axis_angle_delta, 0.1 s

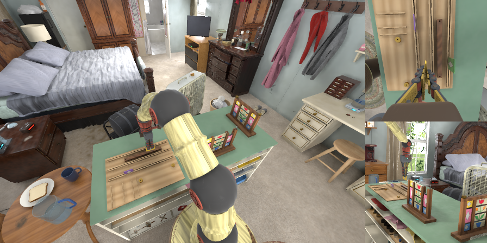R 626 -45 173, 2 3 -100, 97 -26 1, 3. Base. Camera 43 139 953, 56 -45 -69, -63 -78 0

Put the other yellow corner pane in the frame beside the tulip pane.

position: -2.6 -4.9 1.7; rotation: 0.56 0.83 0.00 0.5; gripper: 0.0
base: 0.0 0.0 0.0
